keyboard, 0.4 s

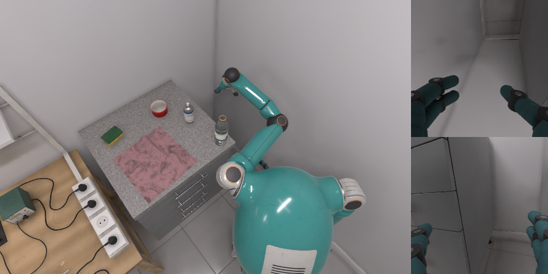R 299 1407 639, -86 0 51, 51 5 86, 126, tips 0 -75 146, 12 74 147, -12 74 147. L 96 987 941, -7 86 50, -85 21 -48, 57, tips 0 38 145, 12 -36 147, -12 -36 146. Camera 1925, -1 85 53, 100 1 0

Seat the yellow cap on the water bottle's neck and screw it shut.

R> f7 L> f7
